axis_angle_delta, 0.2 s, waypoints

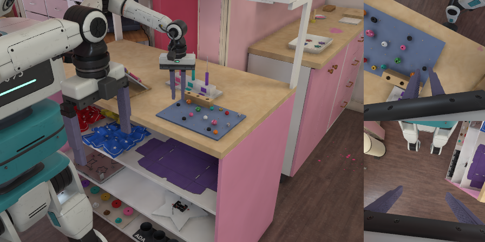R 371 37 235, 0 0 -100, 0 100 0, 128. L 185 598 52, 0 0 -100, -88 -47 0, 24. Base. Camera 853 -380 665, -47 71 -52, 84 55 -1

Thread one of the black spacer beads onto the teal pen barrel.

right position: 0.0 0.0 0.0
left position: 0.0 0.0 -1.4; rotation: -0.93 0.02 -0.38 0.1
